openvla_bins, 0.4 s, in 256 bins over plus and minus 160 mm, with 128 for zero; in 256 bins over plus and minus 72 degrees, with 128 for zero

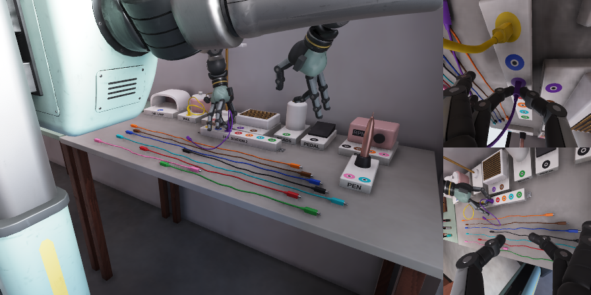R 182 -151 759, -21 57 79, 75 62 -24, 39, tips 0 -29 145, 23 103 129, 0 28 147, -23 102 129. L 24 -90 1092, 19 98 2, 71 -15 69, 4, tips 0 12 143, 23 -77 145, 0 -10 146, -23 -78 145. Base. Camera 1180, -1 -92 -39

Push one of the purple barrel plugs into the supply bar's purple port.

128 128 128 128 128 128 79 128 128 128 128 128 128 128 128 128 128 128 128 128 132 130 128 128 128 0 128 127 127 128 128 128 128 128 130 128 128 128 128 128 128
